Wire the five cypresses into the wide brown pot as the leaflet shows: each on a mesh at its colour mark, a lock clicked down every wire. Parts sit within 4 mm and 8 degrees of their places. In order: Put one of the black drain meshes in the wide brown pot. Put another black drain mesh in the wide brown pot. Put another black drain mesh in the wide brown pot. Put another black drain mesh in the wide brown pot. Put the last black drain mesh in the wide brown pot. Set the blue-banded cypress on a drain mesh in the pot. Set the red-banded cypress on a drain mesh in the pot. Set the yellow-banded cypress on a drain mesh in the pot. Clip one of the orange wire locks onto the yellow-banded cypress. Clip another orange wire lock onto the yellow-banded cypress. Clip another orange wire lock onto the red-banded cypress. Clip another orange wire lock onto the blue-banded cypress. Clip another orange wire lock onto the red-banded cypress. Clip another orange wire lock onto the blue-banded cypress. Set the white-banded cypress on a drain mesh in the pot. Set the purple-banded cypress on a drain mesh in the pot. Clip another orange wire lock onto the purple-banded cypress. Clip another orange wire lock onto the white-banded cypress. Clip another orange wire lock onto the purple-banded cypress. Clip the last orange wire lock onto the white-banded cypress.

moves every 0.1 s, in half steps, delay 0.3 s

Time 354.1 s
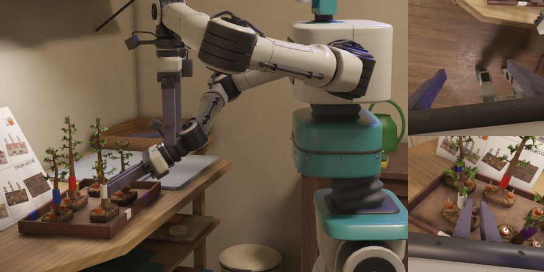C512 R435625670414550490488500599015e515567745 L484577610500600500505500600128e511523542

R505534502e501512493
R506544503
R508554503
R508554503
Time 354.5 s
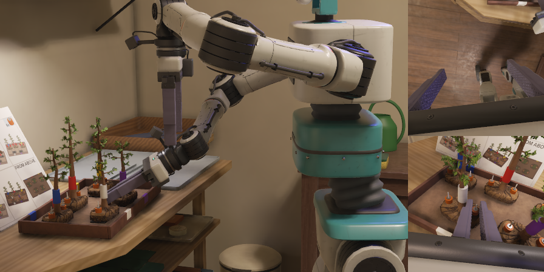C512 R435629670413548490488500599015e516570744 L484577610500600500505500600128e511523542

hold
R508544503
R505534502
R505518502501500488500
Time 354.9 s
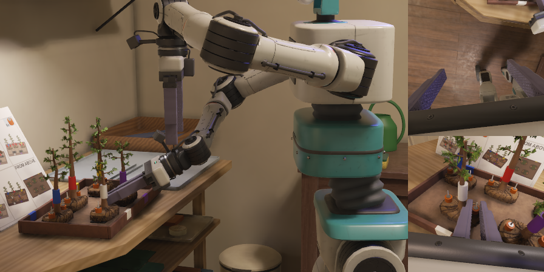C512 R435630670411545490488500599015e517572743 L484577610499600500505500600128e511523542

R503504501
R503498501
R503494501
R503492501
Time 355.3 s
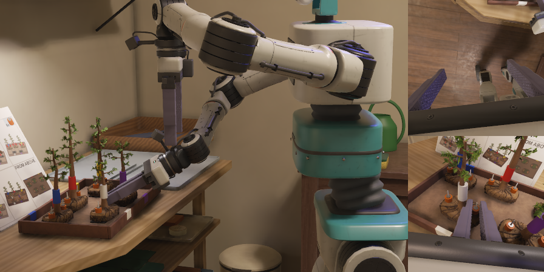C512 R435630670413548490488500599015e517572744 L484577610500600500505500600128e511524542

hold
hold
R503496501500500500510e497492499
R503498501500500500505
